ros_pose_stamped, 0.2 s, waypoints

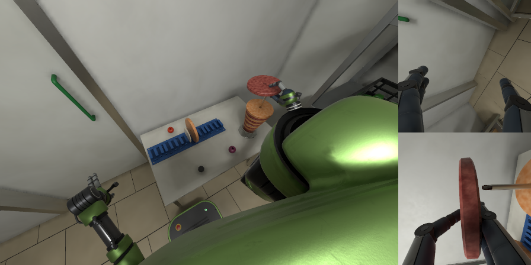R 441 -659 469, 99 -8 -12, -12 -8 -99, 15, tips 0 -8 140, 12 23 158, -12 23 158. L 478 334 183, 74 22 -64, -61 -17 -77, 126, tips 0 75 145, 12 -74 147, -12 -74 147. Base. Head -29 56. Camera 95 -37 922, 49 -27 -83, -48 -88 0
right_pose: {position: {x: 0.4412, y: -0.6594, z: 0.4687}, orientation: {x: -0.529, y: 0.527, z: -0.509, w: 0.427}}
right_gripper: {position: 0.0148}
right_thumb: {thumb_x: 0.0000, thumb_y: -0.0084, thumb_z: 0.1404}
right_index: {index_x: 0.0115, index_y: 0.0234, index_z: 0.1578}
right_middle: {middle_x: -0.0115, middle_y: 0.0234, middle_z: 0.1578}
left_pose: {position: {x: 0.4778, y: 0.3339, z: 0.1826}, orientation: {x: -0.722, y: 0.544, z: -0.255, w: 0.342}}
left_gripper: {position: 0.1261}
left_thumb: {thumb_x: 0.0000, thumb_y: 0.0752, thumb_z: 0.1454}
left_index: {index_x: 0.0115, index_y: -0.0741, index_z: 0.1465}
left_middle: {middle_x: -0.0115, middle_y: -0.0741, middle_z: 0.1465}
base: {forward: 0.0000, left: 0.0000, turn_left: 0.000}
head: {pan: -0.499, tilt: 0.971}

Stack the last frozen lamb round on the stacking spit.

right_pose: {position: {x: 0.4277, y: -0.6968, z: 0.4652}, orientation: {x: -0.468, y: 0.551, z: -0.528, w: 0.445}}
right_gripper: {position: 0.0000}
right_thumb: {thumb_x: 0.0000, thumb_y: 0.0093, thumb_z: 0.1293}
right_index: {index_x: 0.0115, index_y: 0.0080, index_z: 0.1556}
right_middle: {middle_x: -0.0115, middle_y: 0.0105, middle_z: 0.1565}
left_pose: {position: {x: 0.4777, y: 0.3343, z: 0.1825}, orientation: {x: -0.723, y: 0.543, z: -0.256, w: 0.342}}
base: {forward: 0.0000, left: -0.0001, turn_left: 0.000}
